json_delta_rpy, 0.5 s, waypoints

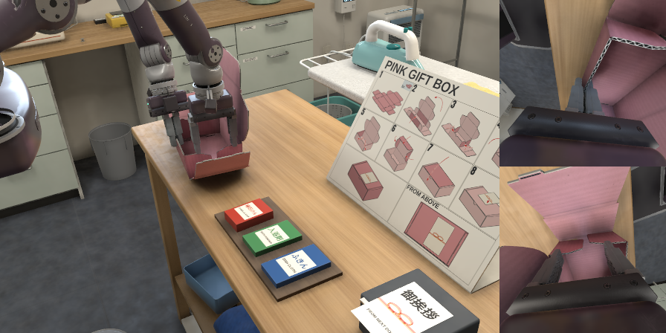R 508 -41 79, 0 0 -100, -98 20 0, 78. L 454 85 51, -3 -34 -94, 100 -9 0, 7. Base. Camera 122 -992 596, 39 78 -50, 87 -48 -7

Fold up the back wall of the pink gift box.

{"right": {"position": {"x": -1.8, "y": -0.2, "z": -10.5}, "rotation": {"roll": 0.1, "pitch": 0.4, "yaw": 0.0}, "grip": 0.72}, "left": {"position": {"x": -3.0, "y": 1.0, "z": -5.8}, "rotation": {"roll": 0.0, "pitch": 0.9, "yaw": 0.5}, "grip": 0.00}}
